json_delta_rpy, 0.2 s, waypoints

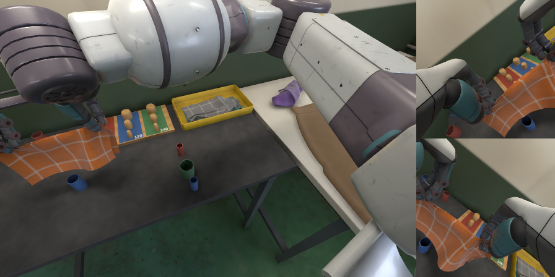R 639 30 221, 11 0 -99, 99 0 11, 0, tips 22 52 153, 30 71 153, 5 63 156. L 676 209 218, 9 -5 -99, -93 34 -10, 0, tips 23 -49 152, 34 -61 153, 7 -59 153. Head -32 49. Camera 220 -41 529, 56 -35 -75, -52 -85 0

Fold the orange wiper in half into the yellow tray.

{"right": {"position": {"x": -0.4, "y": -37.3, "z": 0.0}, "rotation": {"roll": -0.3, "pitch": -0.4, "yaw": 0.0}, "thumb": {"thumb_x": 3.1, "thumb_y": 29.7, "thumb_z": -13.8}, "index": {"index_x": -0.5, "index_y": -12.9, "index_z": -5.1}, "middle": {"middle_x": 1.4, "middle_y": -13.5, "middle_z": -7.3}}, "left": {"position": {"x": -0.4, "y": -37.3, "z": 0.0}, "rotation": {"roll": -0.3, "pitch": -0.4, "yaw": 0.0}, "thumb": {"thumb_x": 1.9, "thumb_y": -23.6, "thumb_z": -10.8}, "index": {"index_x": -4.8, "index_y": 13.7, "index_z": -7.0}, "middle": {"middle_x": 0.4, "middle_y": 7.3, "middle_z": -4.5}}}
